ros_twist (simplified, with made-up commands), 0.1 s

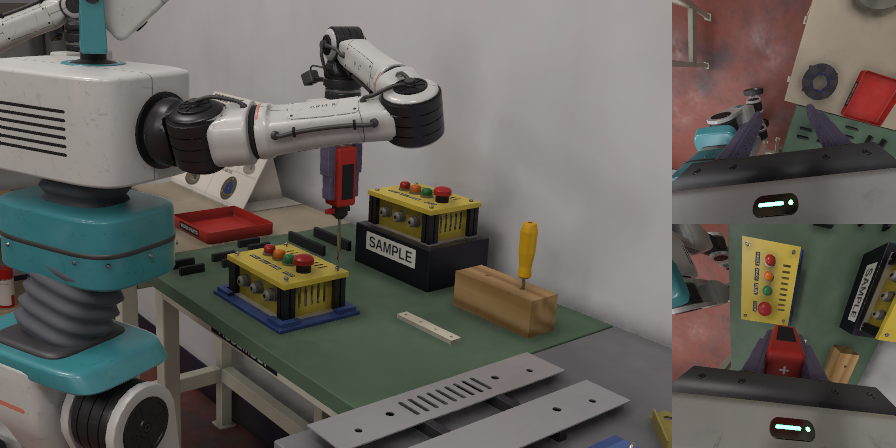R 374 -287 235, 0 -1 -100, 93 -37 1, 42. L 316 299 279, 0 0 -100, 100 4 0, 84. Base. Camera -908 -1059 598, 82 50 -27, 53 -85 3

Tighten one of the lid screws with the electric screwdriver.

right_twist: {linear: {x: -0.001, y: 0.002, z: -0.010}, angular: {x: 0.00, y: 0.00, z: 0.00}}
right_gripper: {position: 0.032}
left_twist: {linear: {x: 0.000, y: 0.000, z: 0.000}, angular: {x: 0.00, y: 0.00, z: 0.00}}
left_gripper: {position: 0.084}
cmd_vel: {linear: {x: 0.000, y: 0.000}, angular: {z: 0.00}}
